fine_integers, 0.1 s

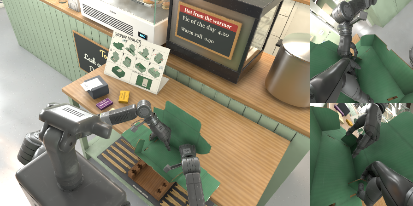R 535 -89 843, 35 -2 -94, 64 73 22, 0, tips 16 34 107, 20 48 106, 7 45 62, -10 43 56, -22 42 51. L 507 44 869, 14 0 -99, -3 100 0, 66, tips 17 11 123, 15 -96 127, 7 -44 75, -10 -40 66, -21 -39 59. Base. Camera -140 -371 1896, 58 42 -70, 62 -78 5
53546,-8873,84286,10279,26054,1585,0,1577,3363,10699,1993,4790,10608,688,4523,6229,-992,4314,5595,-2198,4161,5054,50671,4386,86920,-505,30011,6,6633,1664,1131,12320,1543,-9622,12655,662,-4381,7460,-990,-4029,6608,-2134,-3911,5943,0,0,0

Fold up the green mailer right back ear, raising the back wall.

53562,-9004,83757,10311,26081,1603,25,1970,4470,10083,2496,2898,8710,686,4515,6268,-1003,4337,5589,-2168,4160,5046,50151,4486,90727,-509,30033,38,7062,1521,1198,12352,1486,-10441,12411,664,-4382,7469,-1022,-4037,6651,-2050,-3931,5928,-5,7,6
